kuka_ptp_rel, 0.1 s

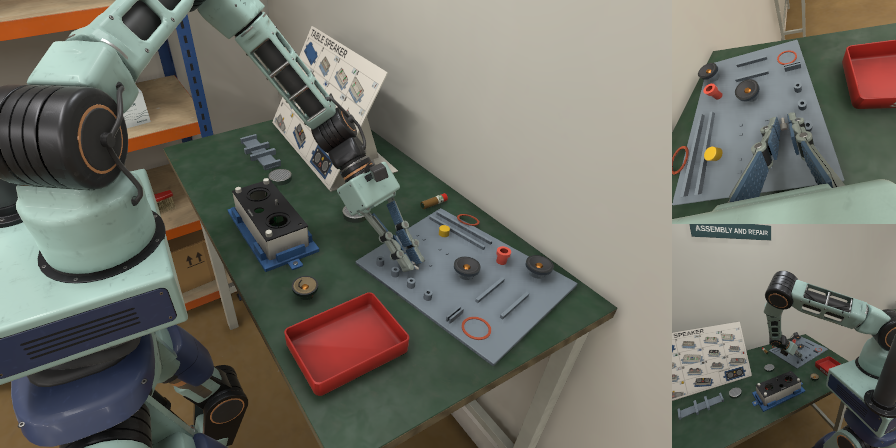R joints -56 70 -36 104 -19 29 126, 503 13 31, 23 -67 -70, -95 -32 0, 17. Torso joints 415. Base. Camera 119 -537 635, 31 72 -62, 91 -42 -3

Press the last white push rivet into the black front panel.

PTP_REL {A1 0.06, A2 0.11, A3 0.01, A4 -0.20, A5 0.04, A6 0.21, A7 -0.01}
GRIP(0.0)
